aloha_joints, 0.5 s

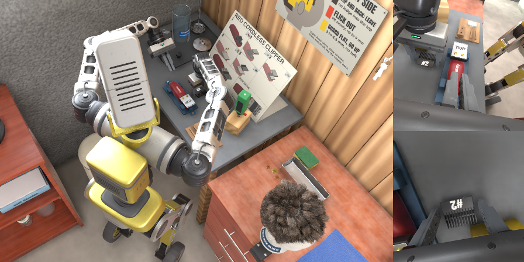R joints 91 -12 -122 39 -64 71 -19, 541 41 14, 0 0 -100, 91 -42 0, 64. L joints 83 39 -92 57 143 -91 -101, 498 172 124, -34 -74 -57, -91 42 0, 5. Torso joints 362. Base. Camera -422 -445 1383, 47 24 -85, 52 -85 5
[1.447, 0.682, -1.599, 0.988, 2.499, -1.591, -1.758, 0.04, 1.585, -0.204, -2.131, 0.689, -1.113, 1.235, -0.327, 0.59, 0.362, 0.000, 0.000, 0.000]

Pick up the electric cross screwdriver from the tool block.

[1.447, 0.682, -1.599, 0.987, 2.499, -1.591, -1.758, 0.07, 1.658, -0.162, -2.103, 0.774, -1.107, 1.265, -0.351, 0.66, 0.362, 0.000, 0.000, 0.000]
